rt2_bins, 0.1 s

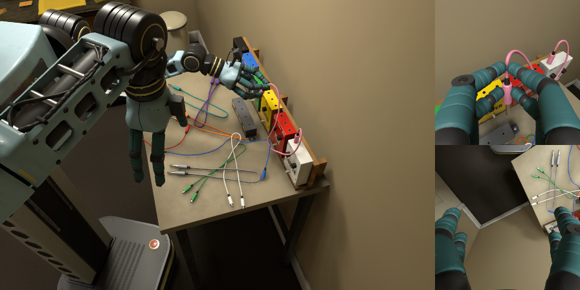R 410 -31 445, 0 0 -100, 0 100 0, 112, tips 19 -66 131, 19 66 131, -19 66 131, -19 -66 131. L 537 402 225, 92 1 -39, 0 -100 -2, 0, tips 18 7 133, 19 -9 133, -19 -12 131, -19 12 131. Base. Camera 604 -349 888, -17 60 -78, 97 23 -4

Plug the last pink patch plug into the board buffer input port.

0 128 128 128 128 128 128 0 128 128 128 128 128 128 128 128 128 128 128 128 134 131 126 129 115 137 255 128 128 128 128 128 128 128 128 128 128 128 128 128 128 128
